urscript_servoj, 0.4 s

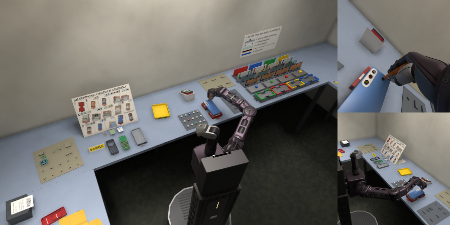R joints 115 50 -111 80 86 -47 24, 642 -264 909, 18 -1 -98, 97 17 18, 0, tips 12 32 104, 20 46 106, 5 44 105, -9 36 47, -18 35 43. Torso joints 461. Base. Camera -716 481 2276, 67 -20 -72, -27 -96 1
servoj([2.0081, 0.8774, -1.9429, 1.3958, 1.4990, -0.8258, 0.4151])
rq_move(254)
set_thumb([0.012, 0.032, 0.104])
set_index([0.020, 0.046, 0.106])
set_middle([0.005, 0.044, 0.105])
set_ring([-0.009, 0.036, 0.047])
set_little([-0.018, 0.035, 0.043])
set_torso([0.461])
set_base([0.000, 0.000, 0.0000])

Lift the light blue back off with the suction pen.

servoj([2.0112, 0.8786, -1.9414, 1.3986, 1.4988, -0.8282, 0.4146])
rq_move(255)
set_thumb([0.013, 0.040, 0.102])
set_index([0.018, 0.040, 0.104])
set_middle([0.005, 0.040, 0.103])
set_ring([-0.008, 0.036, 0.047])
set_base([0.000, 0.000, -0.0001])
